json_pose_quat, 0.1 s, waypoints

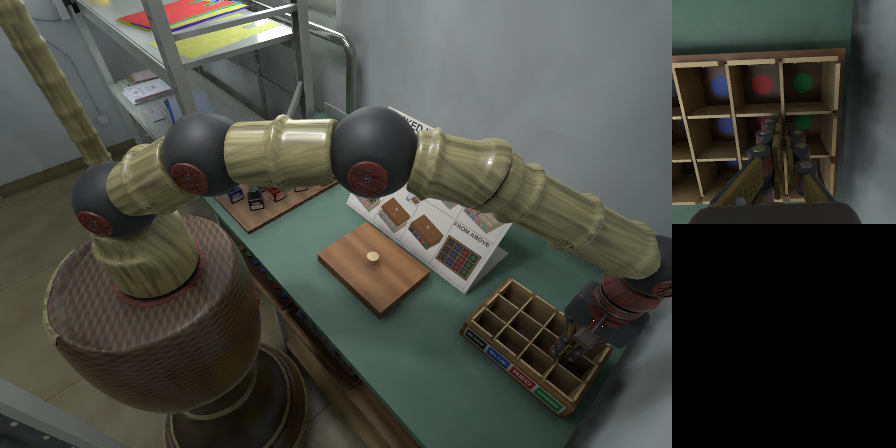R 731 -423 53, 0 0 -100, 34 -94 0, 2. Base. Camera 231 -543 715, 23 66 -72, 94 -35 -2
{"arm": {"position": [0.731, -0.423, 0.053], "rotation": [0.001, -0.985, -0.172, 0.001], "gripper": 0.002}, "base": [0.000, 0.000, 0.000]}

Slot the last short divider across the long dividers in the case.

{"arm": {"position": [0.731, -0.422, 0.052], "rotation": [0.003, -0.985, -0.171, -0.001], "gripper": 0.009}, "base": [0.000, 0.000, 0.001]}
